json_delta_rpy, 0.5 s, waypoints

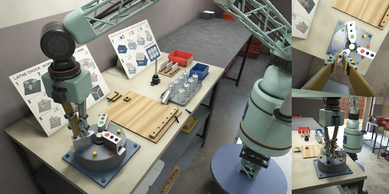R 594 813 156, 0 0 -100, -96 -26 0, 18. Base. Camera 94 1133 701, 45 -67 -58, -83 -56 1

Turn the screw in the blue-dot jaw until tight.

{"arm": {"position": {"x": 0.1, "y": 0.1, "z": 0.2}, "rotation": {"roll": 0.0, "pitch": 0.0, "yaw": 46.7}}, "base": {"forward": 0.0, "left": 0.5, "turn_left": 0.0}}
